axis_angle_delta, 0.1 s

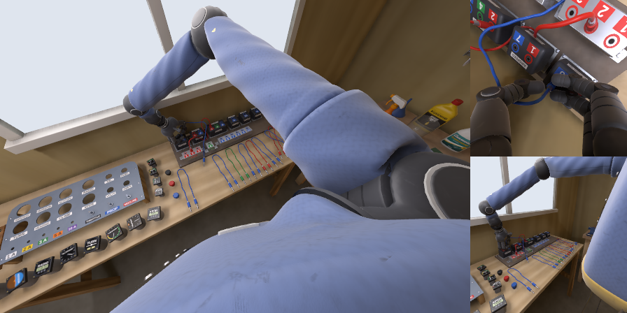R 858 12 95, 24 -34 -91, -54 74 -41, 9, tips 0 -18 158, 15 14 159, -15 13 158. Base. Head -24 57. Camera 124 -31 851, 50 -22 -84, -40 -92 0

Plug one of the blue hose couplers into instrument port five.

position: -0.8 0.3 1.1; rotation: 0.97 -0.26 0.01 0.5; gripper: 2.4; thumb: 0.0 -0.6 0.1; index: 0.0 0.7 0.1; middle: 0.0 0.8 0.2
base: 0.0 0.0 0.0
head: 0.1 0.0
